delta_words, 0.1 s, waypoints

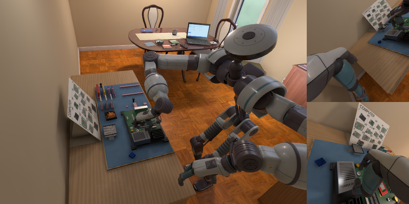R 0 858 769, 1 100 -1, -96 1 29, 18, tips 24 31 134, 25 85 135, 9 54 92. L 254 712 366, 1 100 -1, 100 -1 -1, 119, tips 22 14 152, 30 -130 154, 6 -130 154. Base. Camera 949, 5 63 78, 100 -9 0

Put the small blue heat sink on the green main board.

R left 11 up 2 near 33 cw 4 open 1t501499501i500500500m500500500 L left 1 down 1 near 1 tipaway 0 B500500500
